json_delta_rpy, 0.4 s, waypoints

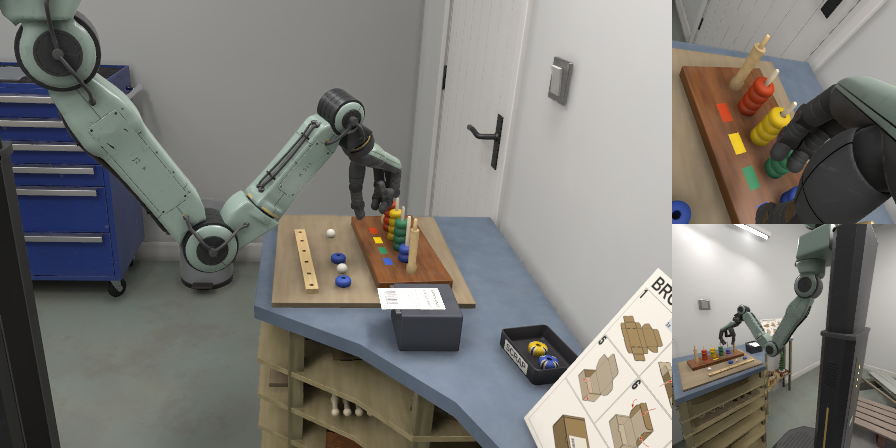R 613 205 973, 1 0 -100, 76 65 1, 41, tips 19 26 149, 30 86 150, 9 86 150, -13 48 79. Base. Camera 391 -1043 1474, 11 91 -39, 99 -10 4

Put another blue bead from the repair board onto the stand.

{"arm": {"position": {"x": -62.5, "y": 18.4, "z": -90.6}, "rotation": {"roll": 0.0, "pitch": 0.2, "yaw": 0.0}, "thumb": {"thumb_x": 0.0, "thumb_y": -0.4, "thumb_z": 0.0}, "index": {"index_x": -0.1, "index_y": -0.1, "index_z": 0.0}, "middle": {"middle_x": 0.0, "middle_y": 0.4, "middle_z": 0.0}, "ring": {"ring_x": 0.0, "ring_y": 0.0, "ring_z": -0.7}}}
